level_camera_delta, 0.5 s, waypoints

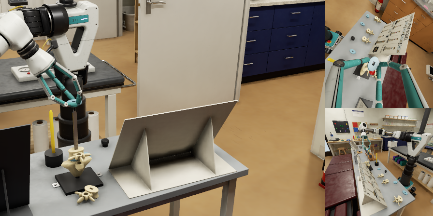R -252 550 1284, 55 81 18, 43 -9 -90, 22, tips 0 -39 199, 6 4 200, -5 3 200. Base. Camera 849, 1 40 92, 100 -4 0

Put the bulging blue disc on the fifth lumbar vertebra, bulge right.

R500521500500501499485t500503500i500500500m503494498 B500500500
